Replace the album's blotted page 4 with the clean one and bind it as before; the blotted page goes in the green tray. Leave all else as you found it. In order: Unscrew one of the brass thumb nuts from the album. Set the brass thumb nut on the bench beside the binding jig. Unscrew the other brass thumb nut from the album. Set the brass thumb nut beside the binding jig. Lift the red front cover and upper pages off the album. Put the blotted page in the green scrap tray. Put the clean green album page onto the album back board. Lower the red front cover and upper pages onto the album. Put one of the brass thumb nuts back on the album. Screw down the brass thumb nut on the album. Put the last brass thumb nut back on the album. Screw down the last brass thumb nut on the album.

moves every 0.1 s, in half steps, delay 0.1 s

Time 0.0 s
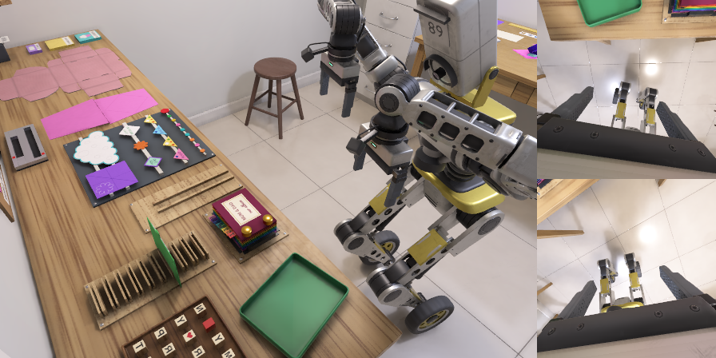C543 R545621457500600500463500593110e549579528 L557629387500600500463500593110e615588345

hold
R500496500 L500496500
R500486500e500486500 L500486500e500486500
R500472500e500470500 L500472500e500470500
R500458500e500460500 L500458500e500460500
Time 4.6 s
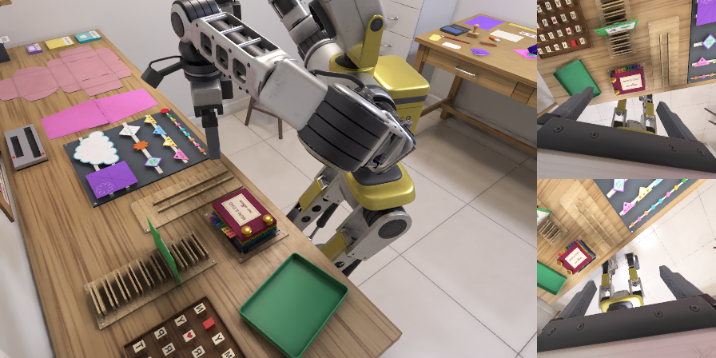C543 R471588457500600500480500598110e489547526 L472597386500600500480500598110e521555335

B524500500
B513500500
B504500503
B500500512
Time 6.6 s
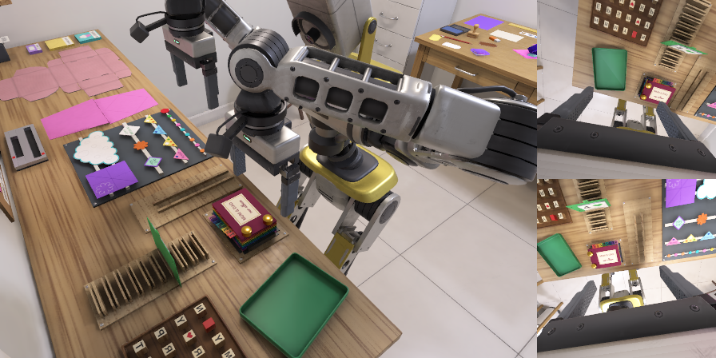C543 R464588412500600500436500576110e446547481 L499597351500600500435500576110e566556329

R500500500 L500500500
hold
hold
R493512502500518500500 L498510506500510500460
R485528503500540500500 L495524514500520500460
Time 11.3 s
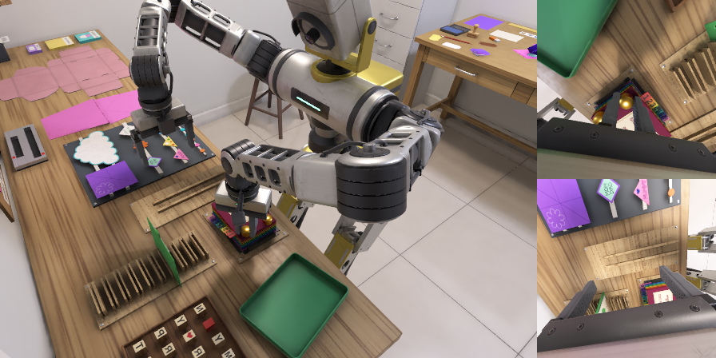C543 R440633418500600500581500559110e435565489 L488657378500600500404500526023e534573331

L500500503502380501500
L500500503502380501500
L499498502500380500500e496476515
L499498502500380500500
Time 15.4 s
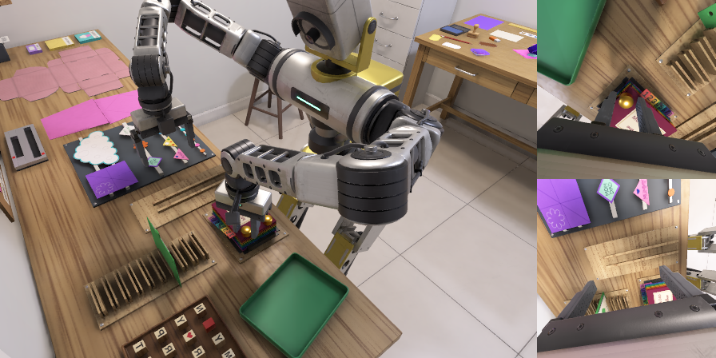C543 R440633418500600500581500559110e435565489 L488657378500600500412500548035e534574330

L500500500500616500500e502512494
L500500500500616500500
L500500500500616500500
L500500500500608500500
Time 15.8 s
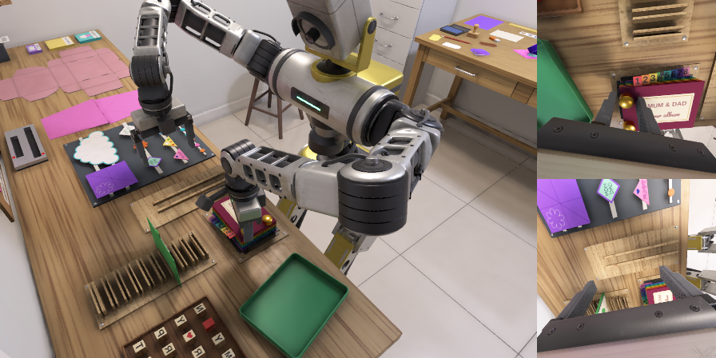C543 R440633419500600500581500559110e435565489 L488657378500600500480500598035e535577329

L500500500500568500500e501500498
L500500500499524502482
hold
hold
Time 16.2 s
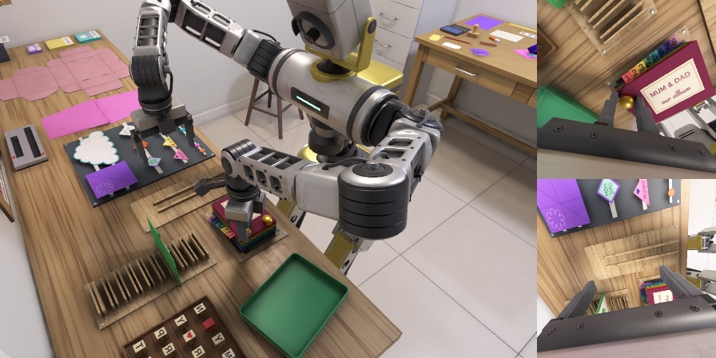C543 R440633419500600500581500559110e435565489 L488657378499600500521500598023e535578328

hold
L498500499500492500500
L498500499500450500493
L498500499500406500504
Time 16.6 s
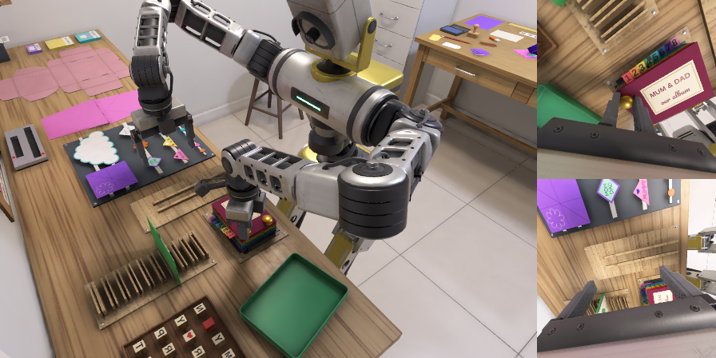C543 R440633419500600500581500559110e435565489 L488657378500600500514500599023e535578328

L500500500500384500500
L500500500500380500500e497484508
L500500500500380500500
L500500500500380500500e498482509
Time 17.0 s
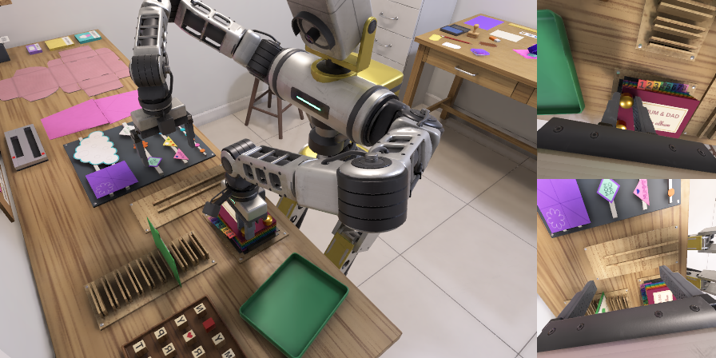C543 R440633418500600500581500559110e435565489 L488657378500600499435500576023e534576329

L500500500502378501500
L499500502502378501500
L499500502500380500500e497478510
L499500502500380500500
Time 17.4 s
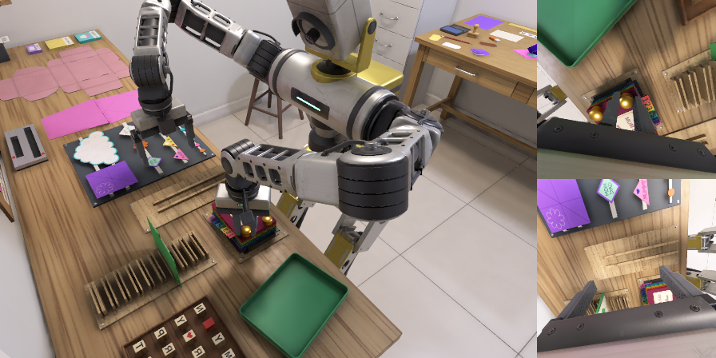C543 R440633418500600500581500559110e435565489 L488657378500600500400500496023e534573330

L497500500500380500500
L498500499502380501500e499478512
L498500499500380500500
L498500499500380500500
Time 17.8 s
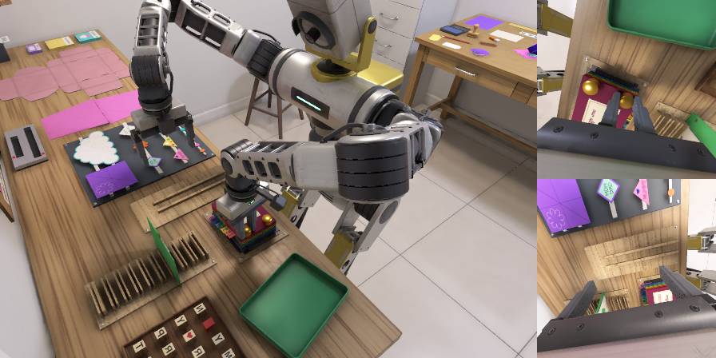C543 R440632419500600500581500559110e435565489 L488657378500600501440501420023e534568333

L498500499499378502500
L498500499499378502500e496472522
L498500499500380500500
L497500498500380500500
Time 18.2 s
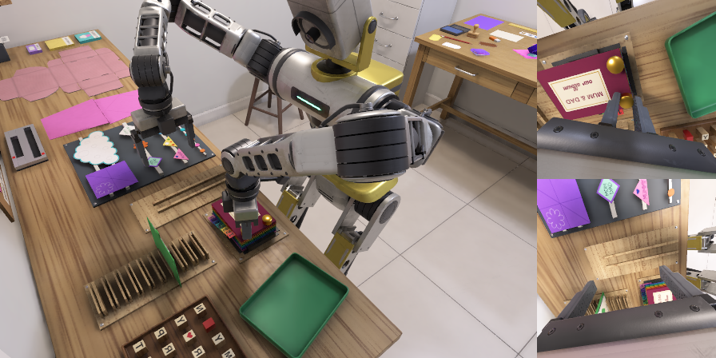C543 R440633419500600500581500559110e435565489 L488657378500600500525500403023e533563336

L497500498500380500500e494468531
L497500498500378500500
L497500498498378499500
L500500497498380499500
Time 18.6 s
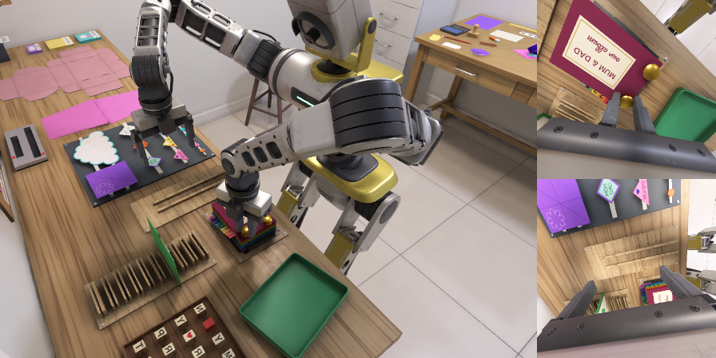C543 R440633419500600500581500559110e435565489 L488657378500600501586500449023e532557342

L500500497499380502500
L500500497499388502500
L500500497498428499500
L500500497498474499512
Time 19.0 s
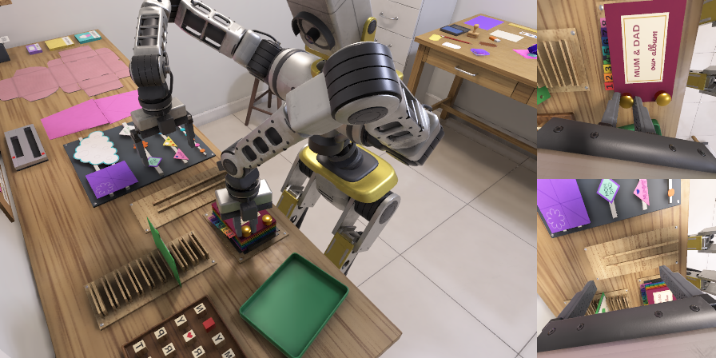C543 R440633419500600500581500559110e435565489 L488657378499600500594500533023e531550351

L500500497500496500500
hold
hold
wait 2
L500500500500550500500
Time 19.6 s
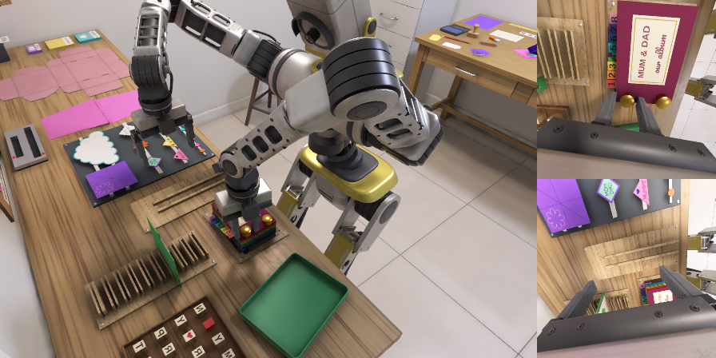C543 R440633419500600500581500559110e435565489 L488657378500600500590500544035e530549352

L500500500500600500500
L500500500500618500500
L500500500500618500500
L500500500500620500500
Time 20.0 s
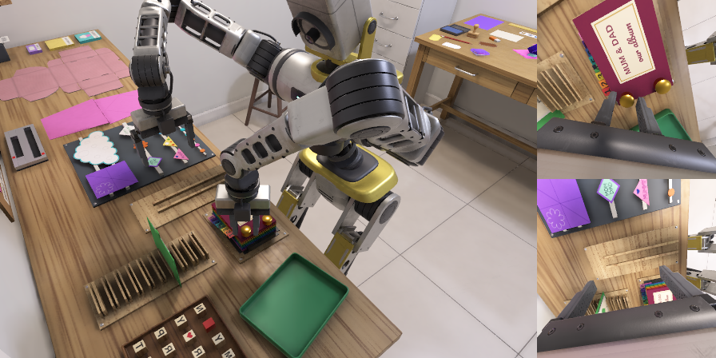C543 R440633418500600500581500559110e435565489 L488657378500600500600500499035e532554345

L500500500500620500500
L500500500499620502500e503526477
L500500500499618502500
L502500501500618500500
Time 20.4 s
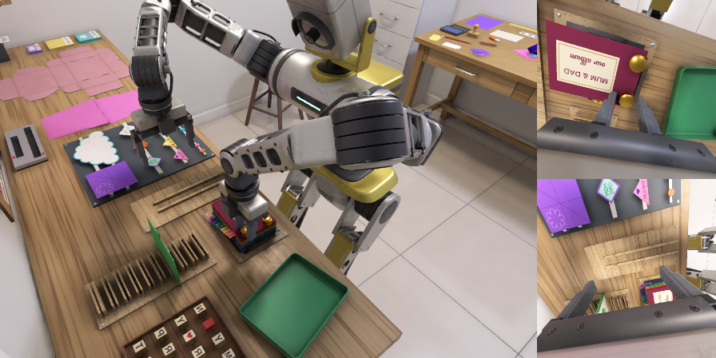C543 R440633418500600500581500559110e435565489 L488657378500600500553500415035e533561339

L502502501500620500500
L500500500500620500500e504522485
L500500500500620500500
L500500500500620500500
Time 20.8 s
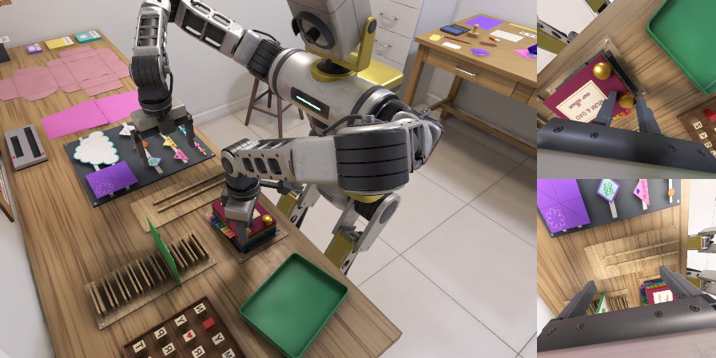C543 R440633418500600500581500559110e435565489 L488657378500600500478500402035e533566334

L500500500500620500500e501520488
L500500500500620500500
L500500500500618500500
L500502500500618500500e500516493
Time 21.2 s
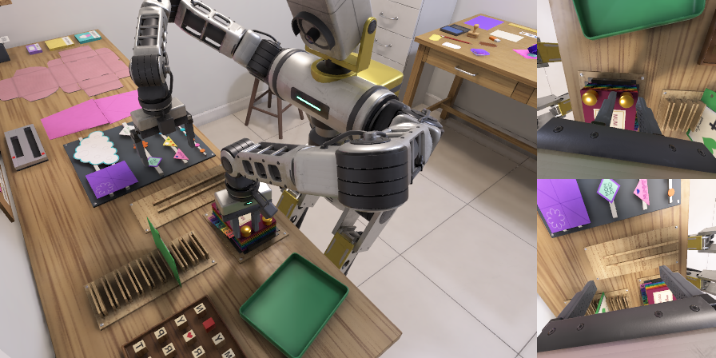C543 R440633419500600500581500559110e435565489 L488657378500600500406500466035e534571331

L500500500500620500500
L499500502500620500500
L500500500500620500500e499516494
L500500500500620500500
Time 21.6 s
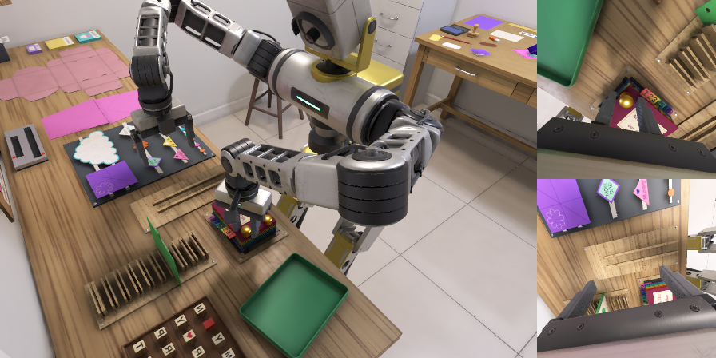C543 R440633419500600500581500559110e435565489 L488657378500600500414500551035e534575329

L500500500500620500500
L502500501500620500500e501512496
L500500500500612500500
L500500500500570500500
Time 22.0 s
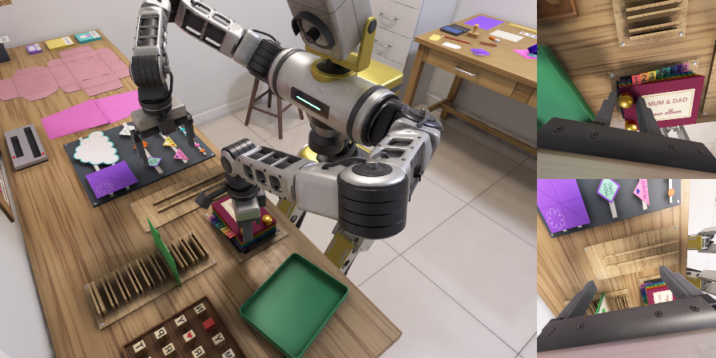C543 R440633418500600500581500559110e435565489 L488657378500600500486500599035e535578328

L500500500500526500482
L500500500
hold
hold
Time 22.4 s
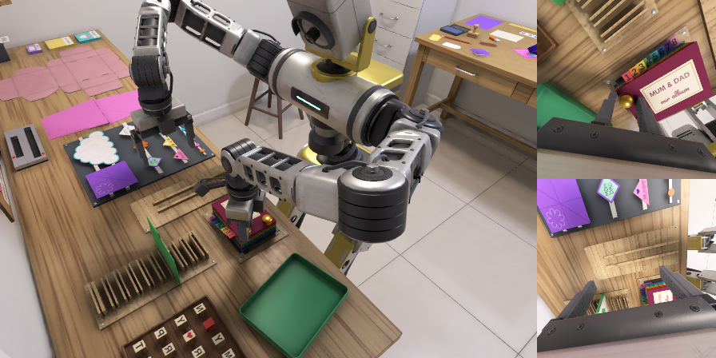C543 R440633419500600500581500559110e435565489 L488657378500600500518500598035e535579328

hold
hold
hold
hold
L500500500500492500493
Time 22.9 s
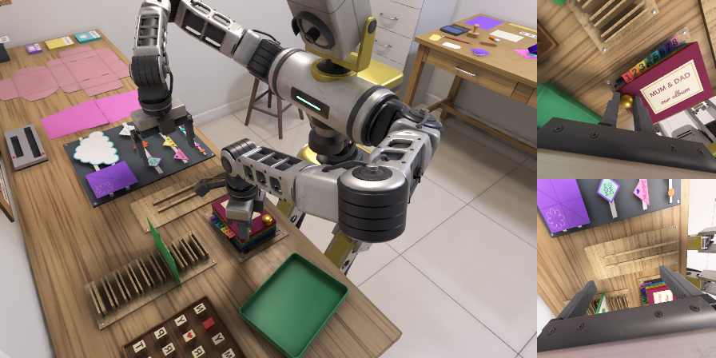C543 R440633418500600500581500559110e435565489 L488657378500600500518500598023e535579328

L500500500500450500500
L500500500500406500504e497486508
L500500500500384500500
L500500500500380500500
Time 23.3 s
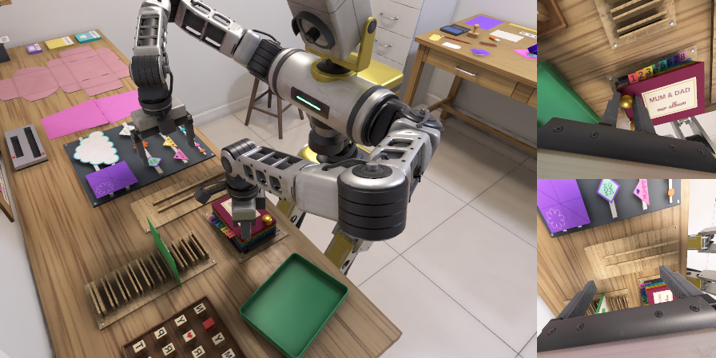C543 R440633418500600500581500559110e435565489 L488657378500600500493500600023e535578328

L500500500500380500500e498482509
L500500500500380500500
L500500500500378500500
L500500500500378500500
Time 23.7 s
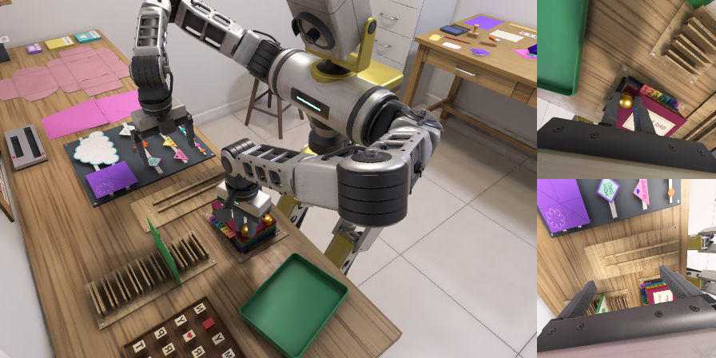C543 R440633419500600500581500559110e435565489 L488657378500600500412500548023e534574330

L500500500500380500500e497478510
L500500500500380500500
L500500500500380500500
L500500500500380500500e497478513
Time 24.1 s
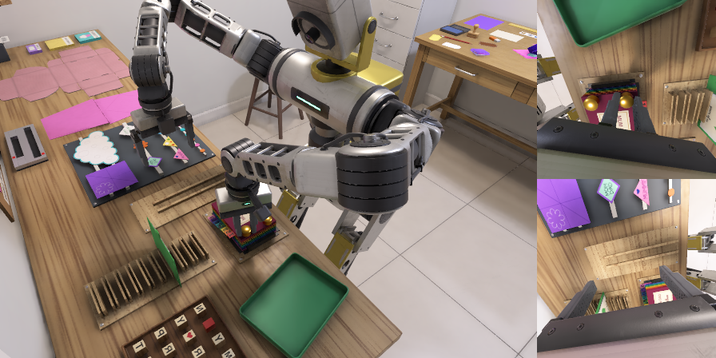C543 R440632418500600500581500559110e435565489 L488657378500600500404500472023e534570332

L500500500500378500500
L500500500500378500500
L500500500500380500500e497474518
L500500500500380500500
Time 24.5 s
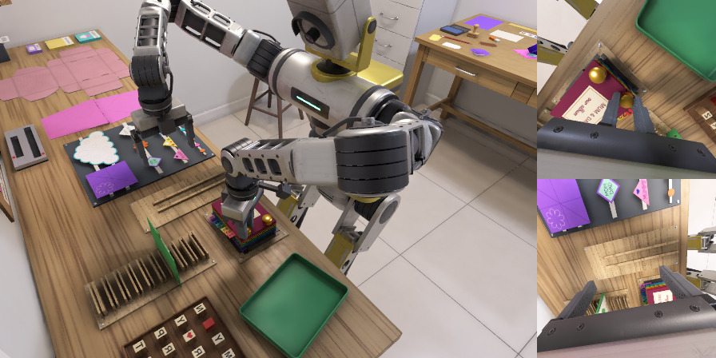C543 R440633419500600500581500559110e435565489 L488657378500600500463500407023e533566334

L500500500500380500500
L500500500500380500500e496472525
L500500500500380500500
L500500500500380500500
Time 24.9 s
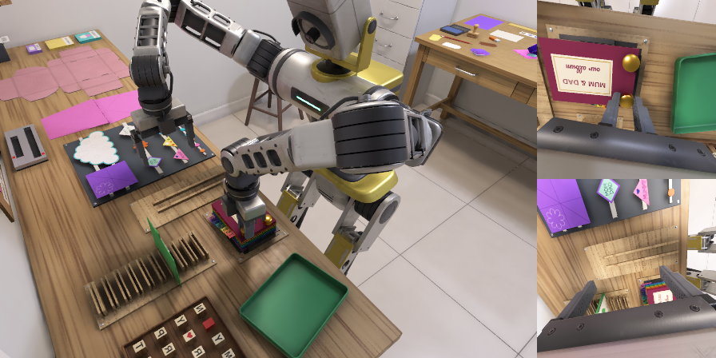C543 R440633418500600500581500559110e435565489 L488657378500600500558500419023e533560339

L500500500500380500500
L500500500500378500500
L500500500500378500500e492464544
L500500500500388500500
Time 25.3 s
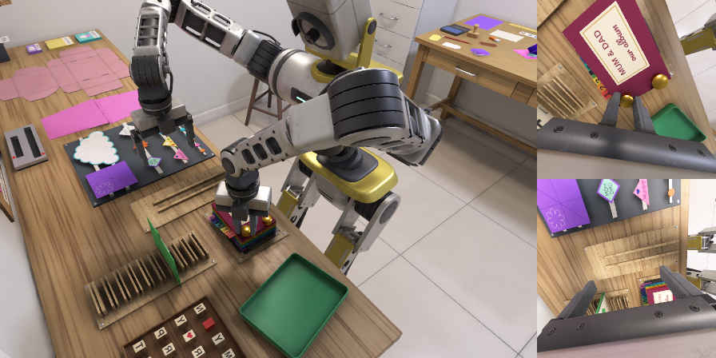C543 R440633418500600500581500559110e435565489 L488657378500600500599500483023e532554345

L500500500500430500500
L500500500500474500512
hold
hold
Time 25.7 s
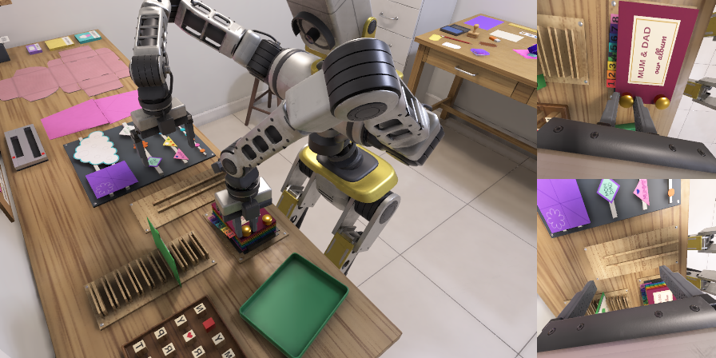C543 R440633418500600500581500559110e435565489 L488657378500600500588500547035e530549352

hold
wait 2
L500500500500550500500
L500500500500600500500
L500500500500620500500
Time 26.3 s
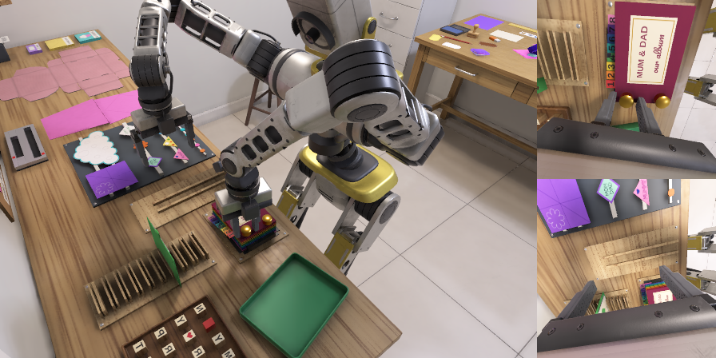C543 R440633419500600500581500559110e435565489 L488657378500600500590500543035e531550350

L499500502500620500500
L499500502500620500500
L500500500500620500500
L501500498500620500500
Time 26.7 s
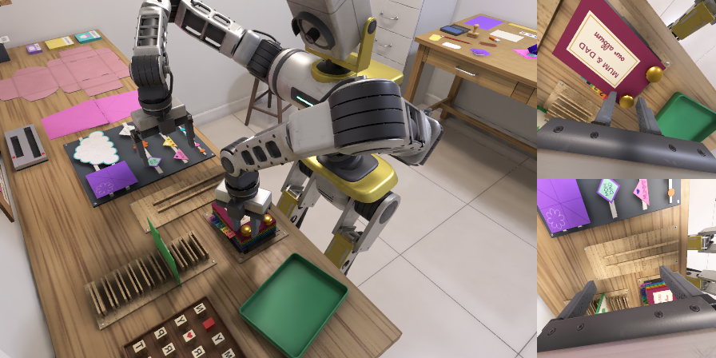C543 R440633419500600500581500559110e435565489 L488657378500600500586500448035e532558341

L500500500500620500500e504524478
L500500500500620500500
L500500500500620500500
L500500500500620500500
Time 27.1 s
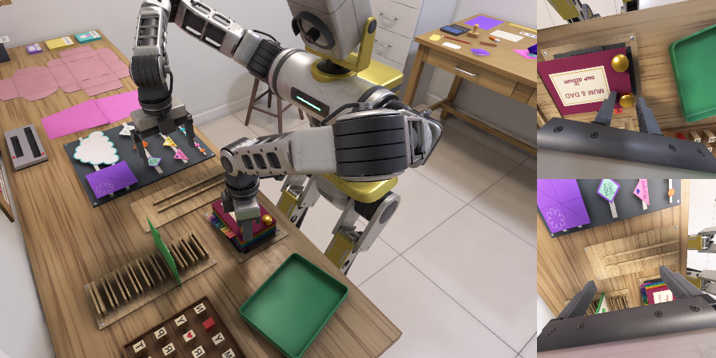C543 R440633419500600500581500559110e435565489 L488656378500600500513500401035e533564336

L500500500500622500500e504520485
L500500500500622500500
L500500500500620500500
L500502500500620500500e503518490
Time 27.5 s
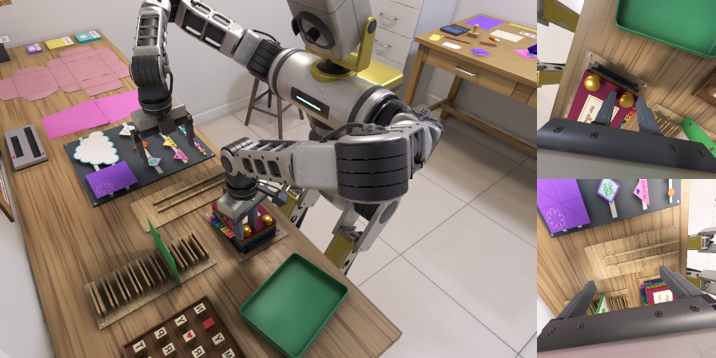C543 R440633419500600500581500559110e435565489 L488656378500600500439500421035e534569333

L500502500500620500500
L500500500500620500500
L500500500500620500500e502516491
L500500500500620500500
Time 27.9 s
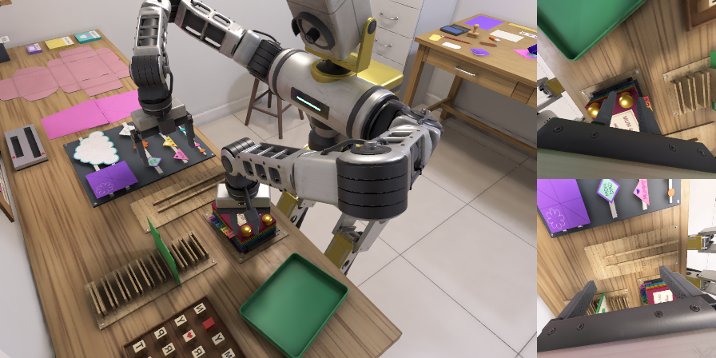C543 R440633419500600500581500559110e435565489 L488657378500600500400500498035e534573330

L500500500500620500500
L500500500500620500500e502514494
L500500500498622499500
L500500500498622499500
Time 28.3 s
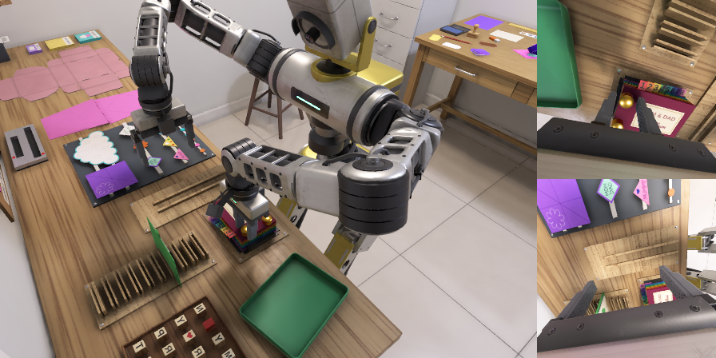C543 R440633418500600500581500559110e435565489 L488657378500600500445500583035e535577328

L500500500500612500500e500512497
L500500500500570500500
L500500500500526500482
hold
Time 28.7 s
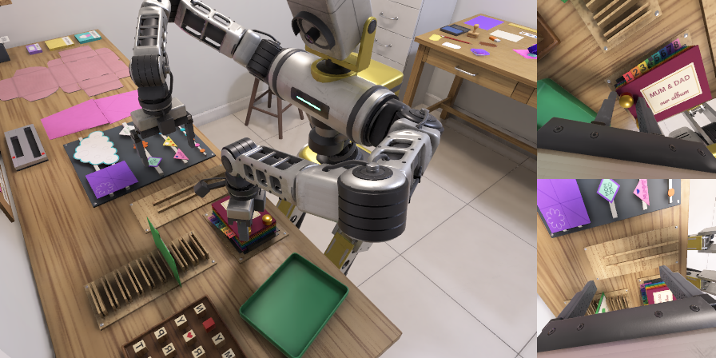C543 R440633418500600500581500559110e435565489 L488657378500600500513500599035e535579328

hold
hold
L500500500500492500493
L500500500500450500504
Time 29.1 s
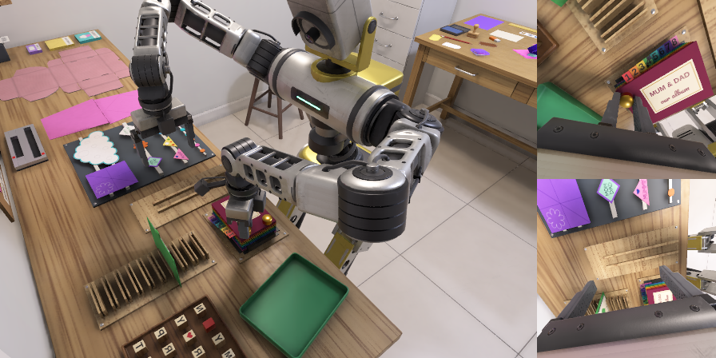C543 R440633419500600500581500559110e435565489 L488657378500600500518500598023e535579328

L500500500500406500500e499488504
L500500500500384500500
L500500500500380500500
L500500500500380500500e498486506
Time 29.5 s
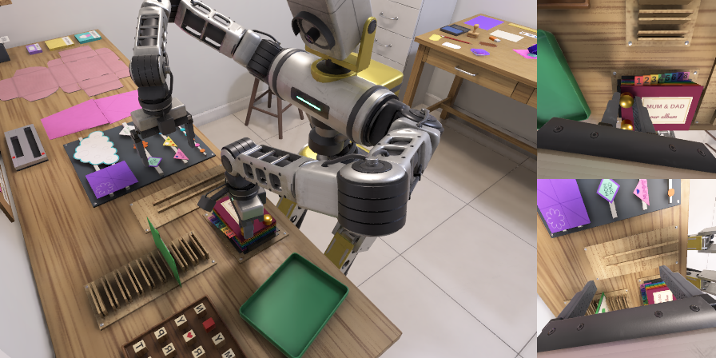C543 R440633419500600500581500559110e435565489 L488657378500600500451500587023e535577328

L500500500500378500500
L500500500500378500500e498480509
L500500500500380500500
L500500500500380500500
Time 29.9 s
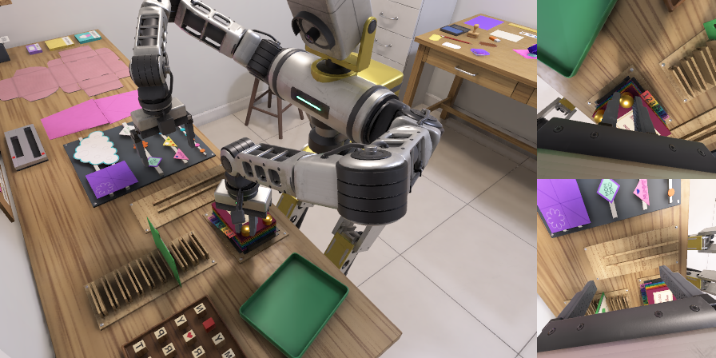C543 R440633418500600500581500559110e435565489 L488656378500600500401500516023e534574330

L500500500500380500500e500480510
L500500500500380500500
L500500500500380500500
L500500500500378500500e497476513
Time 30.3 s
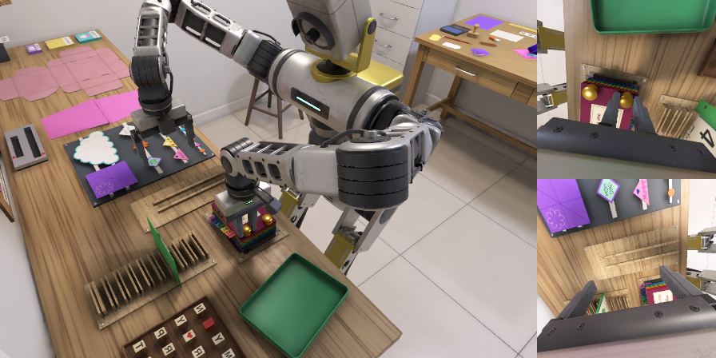C543 R440633419500600500581500559110e435565489 L488656378500600500418500442023e534570332

L500500500500378500500
L500500500500380500500
L500500500500380500500e495474519
L500500500500380500500
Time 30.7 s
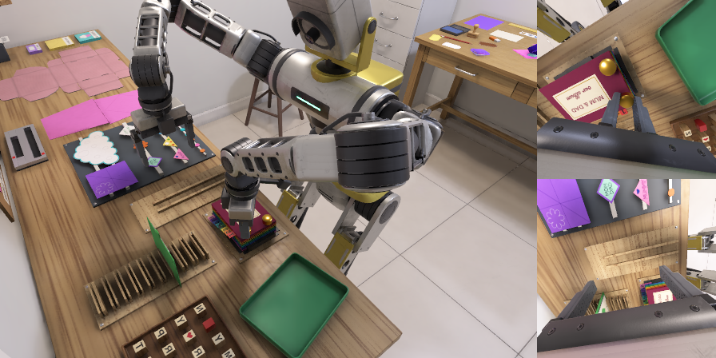C543 R440633419500600500581500559110e435565489 L488656378500600500494500400023e534565335

L500500500500380500500
L500500500500380500500
L500500500500380500500e495466534
L500500500500380500500
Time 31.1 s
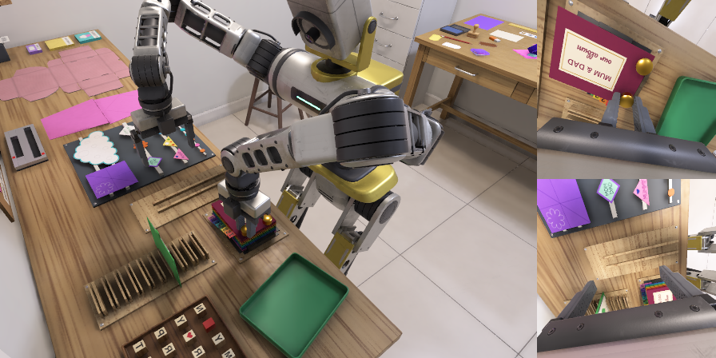C543 R440633419500600500581500559110e435565489 L488656378500600500581500442023e533559339

L500500500500380500500
L500500500500380500500
L500500500500386500500
L500500500500428500500
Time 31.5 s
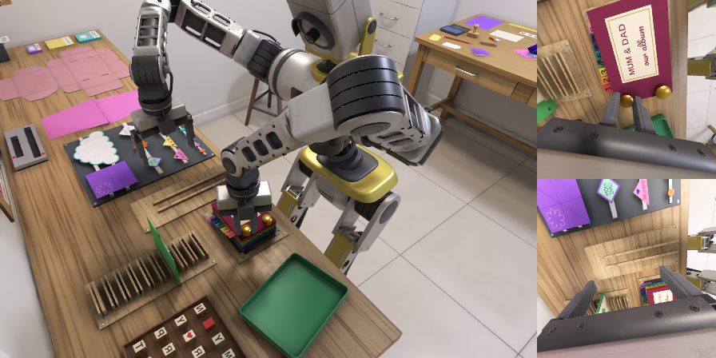C543 R440633418500600500581500559110e435565489 L488656378500600500599500516023e531552347

L500500500500474500512
hold
hold
hold
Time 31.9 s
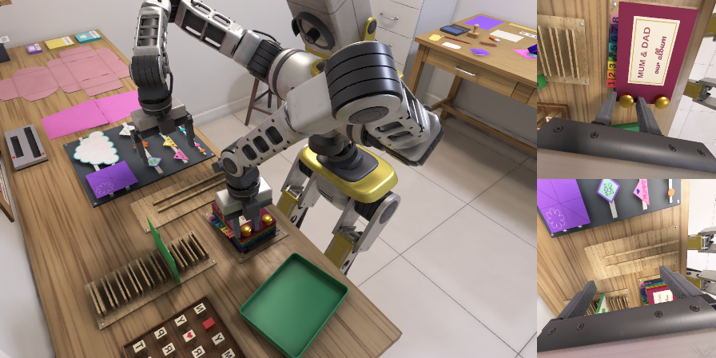C543 R440633418500600500581500559110e435565489 L488656378500600500588500547035e531550351

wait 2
L500500500500550500500
L500500500500600500500
L500500500500618500500
L500500500500620500500
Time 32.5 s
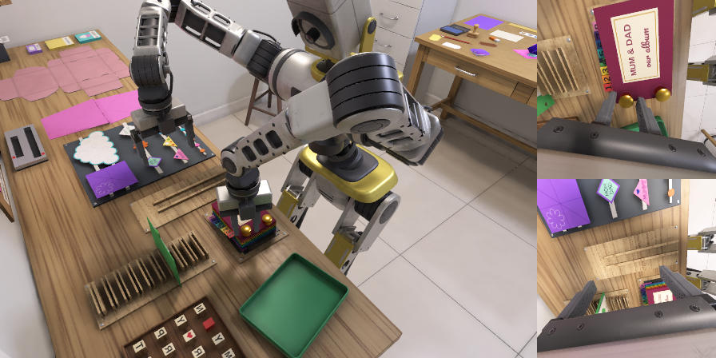C543 R440633419500600500581500559110e435565489 L488656378500600500597500523035e532553347

L500500500500620500500
L500500500500620500500
L500500500500620500500
L500500500499620502500e502524481
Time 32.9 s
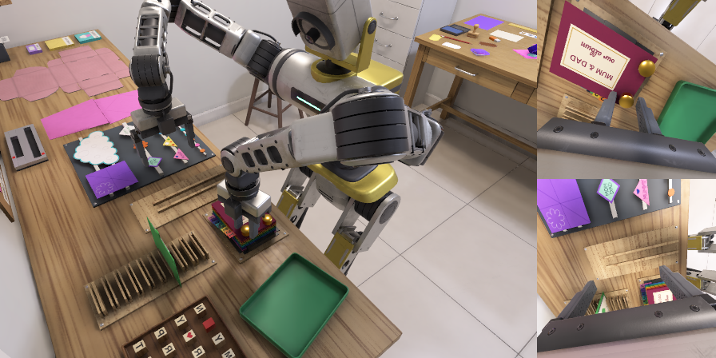C543 R440633418500600500581500559110e435565489 L488656378500600500572500430035e533560339

L500500500499622502500
L500500500500622500500
L500500500500620500500
L498500499500620500500e501520488
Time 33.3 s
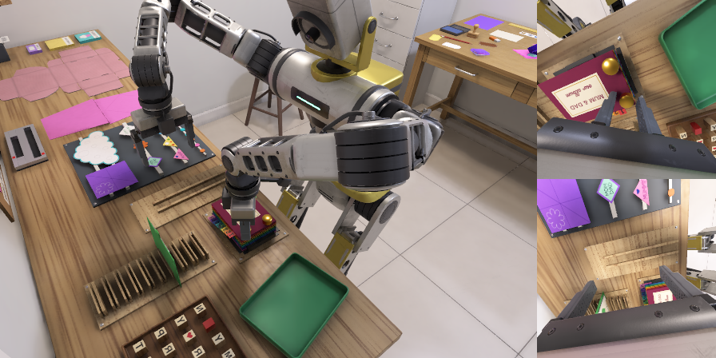C543 R440633419500600500581500559110e435565489 L488656378500600500490500401035e534566334

L500500500500620500500
L500500500500620500500
L500500500500620500500
L500500500500620500500e500516493
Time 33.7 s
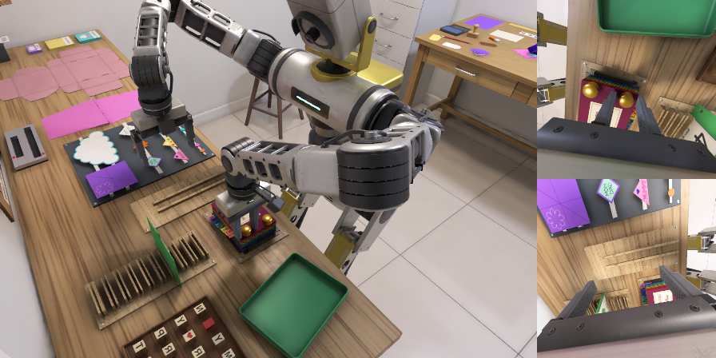C543 R440633419500600500581500559110e435565489 L488656378500600500423500436035e534571331

L500500500500620500500
L500500500500622500500
L500502500500622500500e501512496
L500500500500620500500
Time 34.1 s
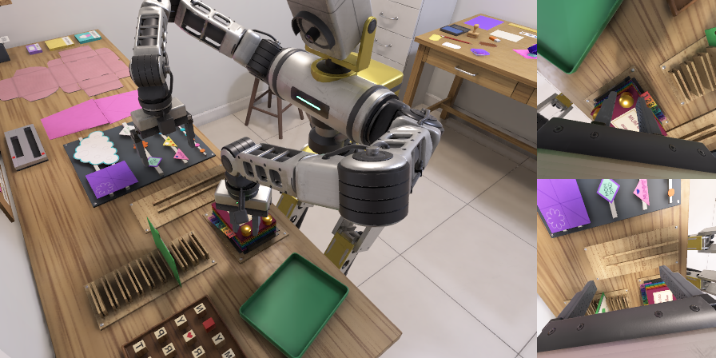C543 R440633419500600500581500559110e435565489 L488656378500600500405500532035e535575329

L499500502500620500500
L500500500500620500500
L500500500500620500500e501512496
L500500500500612500500
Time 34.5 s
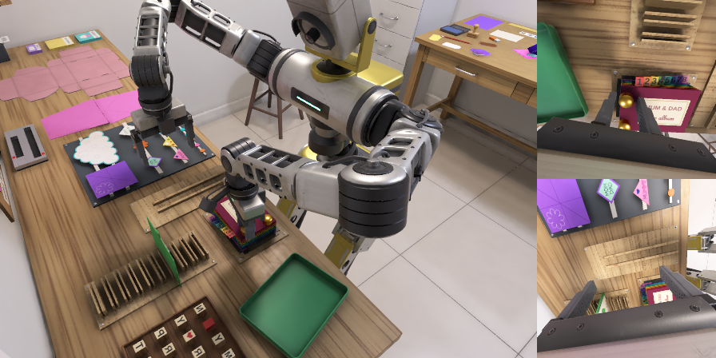C543 R440633418500600500581500559110e435565489 L488656378500600500465500594035e535578328

L500500500500572500500
L500500500499526502482
hold
hold
